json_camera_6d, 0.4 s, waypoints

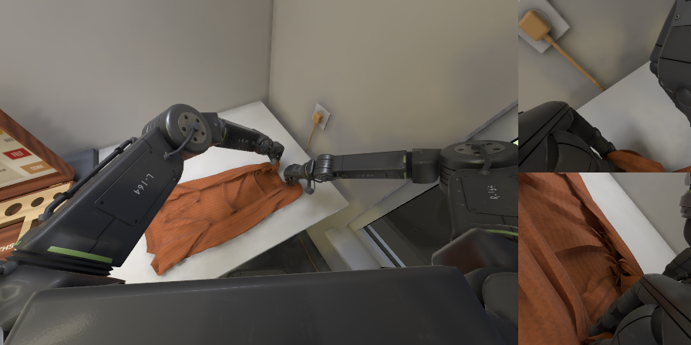R 125 44 714, 0 56 83, -80 -49 34, 0, tips 11 30 105, 18 43 106, 3 43 106, -11 39 102, -24 39 92. L 74 -56 755, 1 55 84, -74 57 -36, 0, tips 13 -33 106, 20 -44 106, 2 -39 106, -11 -38 102, -23 -40 92. Base. Head -3 56. Camera 1428, 0 -55 -83
{"right": {"position": [0.125, 0.044, 0.714], "rotation": [-0.598, 0.666, -0.445, -0.801, -0.494, 0.337], "gripper": 0.000, "thumb": [0.011, 0.030, 0.105], "index": [0.018, 0.043, 0.106], "middle": [0.003, 0.043, 0.106], "ring": [-0.011, 0.039, 0.102], "little": [-0.024, 0.039, 0.092]}, "left": {"position": [0.074, -0.056, 0.755], "rotation": [0.677, 0.612, -0.410, -0.736, 0.573, -0.361], "gripper": 0.000, "thumb": [0.013, -0.033, 0.106], "index": [0.020, -0.044, 0.106], "middle": [0.002, -0.039, 0.106], "ring": [-0.011, -0.038, 0.102], "little": [-0.023, -0.040, 0.092]}, "base": [0.000, 0.000, 0.000], "head": [-0.052, 0.980]}

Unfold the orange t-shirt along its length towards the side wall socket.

{"right": {"position": [0.126, 0.044, 0.714], "rotation": [-0.599, 0.666, -0.445, -0.801, -0.495, 0.337], "gripper": 0.000, "thumb": [0.015, 0.052, 0.097], "index": [0.017, 0.032, 0.102], "middle": [0.004, 0.038, 0.103], "ring": [-0.010, 0.039, 0.102], "little": [-0.024, 0.039, 0.092]}, "left": {"position": [0.064, -0.093, 0.734], "rotation": [0.695, 0.602, -0.393, -0.717, 0.622, -0.316], "gripper": 0.000, "thumb": [0.014, -0.056, 0.097], "index": [0.017, -0.032, 0.102], "middle": [0.004, -0.033, 0.102], "ring": [-0.011, -0.038, 0.102], "little": [-0.023, -0.040, 0.091]}, "base": [0.000, 0.000, 0.000], "head": [-0.052, 0.980]}
